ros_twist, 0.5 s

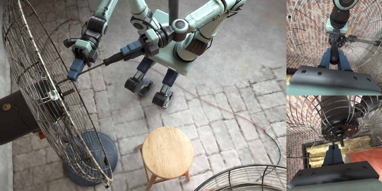R 544 -86 1065, 97 23 -2, -2 1 -100, 6. L 376 21 1070, 85 -53 -2, -1 2 -100, 26. Camera 762 321 1775, -36 -21 -91, -51 86 1

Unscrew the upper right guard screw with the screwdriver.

right_twist: {linear: {x: 0.000, y: 0.000, z: 0.000}, angular: {x: 0.00, y: 0.00, z: 0.00}}
right_gripper: {position: 0.000}
left_twist: {linear: {x: -0.001, y: -0.001, z: 0.000}, angular: {x: -1.90, y: 1.20, z: 0.07}}
left_gripper: {position: 0.000}
